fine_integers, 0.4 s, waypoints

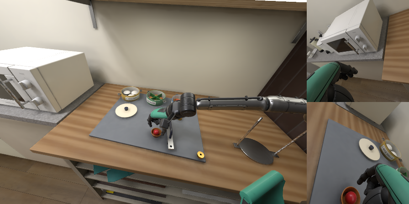R 450 -190 54, 0 0 -100, 88 47 0, 38, tips 15 11 125, 15 83 125, 7 44 73, -10 41 66, -22 40 59. L 418 331 313, 0 0 -100, -98 -17 0, 96, tips 15 12 123, 21 -106 124, 4 -106 125, -13 -107 122, -28 -104 102. Base. Camera 151 -34 459, 74 -32 -59, -36 -93 5
44993,-19021,5409,16137,26928,-50,3770,1489,1075,12466,1497,8305,12549,656,4386,7321,-1013,4083,6560,-2178,3959,5896,41819,33119,31335,-24052,20179,35,9600,1512,1200,12309,2106,-10570,12422,401,-10625,12528,-1250,-10686,12156,-2812,-10445,10217,0,0,0

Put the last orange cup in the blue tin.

44966,-19110,4474,16138,26929,-51,3959,1499,936,12460,1501,8406,12545,656,4391,7396,-1031,3993,6586,-2167,3911,5925,41819,33120,31331,-24044,20202,19,9600,1513,1200,12309,2106,-10570,12422,401,-10625,12528,-1250,-10686,12156,-2812,-10445,10217,6,9,0
